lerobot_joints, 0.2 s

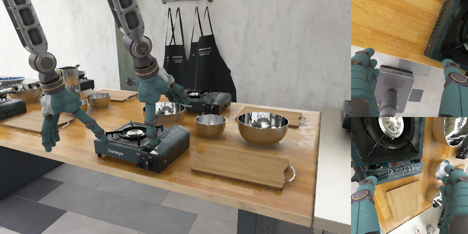R joints 1 48 -18 103 22 -2 -34, 814 -335 942, 47 -3 -88, 88 -4 47, 202, tips 0 -119 232, 37 117 235, 0 116 235, -37 116 235. L joints -29 62 -23 112 -4 -1 129, 654 12 849, 24 -6 -97, 29 -95 13, 202, tips 0 120 232, 37 -117 234, 0 -117 234, -37 -117 234. Torso joints 218. Camera -166 -869 1337, 84 42 -33, 44 -90 -2
{"right_j1.pos": 0.7, "right_j2.pos": 47.8, "right_j3.pos": -18.1, "right_j4.pos": 103.5, "right_j5.pos": 22.1, "right_j6.pos": -2.4, "right_j7.pos": -34.0, "right_grip.pos": 100, "right_thumb_x.pos": 0.0, "right_thumb_y.pos": -119.2, "right_thumb_z.pos": 232.1, "right_index_x.pos": 36.8, "right_index_y.pos": 116.5, "right_index_z.pos": 234.7, "right_middle_x.pos": 0.0, "right_middle_y.pos": 116.5, "right_middle_z.pos": 234.7, "right_ring_x.pos": -36.8, "right_ring_y.pos": 116.5, "right_ring_z.pos": 234.7, "left_j1.pos": -29.3, "left_j2.pos": 62.2, "left_j3.pos": -22.7, "left_j4.pos": 112.0, "left_j5.pos": -4.1, "left_j6.pos": -0.6, "left_j7.pos": 129.0, "left_grip.pos": 100, "left_thumb_x.pos": 0.0, "left_thumb_y.pos": 119.7, "left_thumb_z.pos": 232.1, "left_index_x.pos": 36.8, "left_index_y.pos": -116.9, "left_index_z.pos": 234.5, "left_middle_x.pos": 0.0, "left_middle_y.pos": -116.9, "left_middle_z.pos": 234.5, "left_ring_x.pos": -36.8, "left_ring_y.pos": -116.9, "left_ring_z.pos": 234.5, "t1.pos": 218.2}

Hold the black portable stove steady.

{"right_j1.pos": 1.0, "right_j2.pos": 48.4, "right_j3.pos": -17.6, "right_j4.pos": 103.3, "right_j5.pos": 22.0, "right_j6.pos": -2.9, "right_j7.pos": -33.9, "right_grip.pos": 100, "right_thumb_x.pos": 0.0, "right_thumb_y.pos": -119.4, "right_thumb_z.pos": 232.4, "right_index_x.pos": 36.8, "right_index_y.pos": 116.3, "right_index_z.pos": 234.7, "right_middle_x.pos": 0.0, "right_middle_y.pos": 116.3, "right_middle_z.pos": 234.7, "right_ring_x.pos": -36.8, "right_ring_y.pos": 116.3, "right_ring_z.pos": 234.7, "left_j1.pos": -33.7, "left_j2.pos": 65.5, "left_j3.pos": -26.0, "left_j4.pos": 109.3, "left_j5.pos": -2.6, "left_j6.pos": 4.0, "left_j7.pos": 130.4, "left_grip.pos": 96, "left_thumb_x.pos": 0.0, "left_thumb_y.pos": 109.6, "left_thumb_z.pos": 236.7, "left_index_x.pos": 36.8, "left_index_y.pos": -116.9, "left_index_z.pos": 234.5, "left_middle_x.pos": 0.0, "left_middle_y.pos": -116.9, "left_middle_z.pos": 234.5, "left_ring_x.pos": -36.8, "left_ring_y.pos": -116.9, "left_ring_z.pos": 234.5, "t1.pos": 217.8}
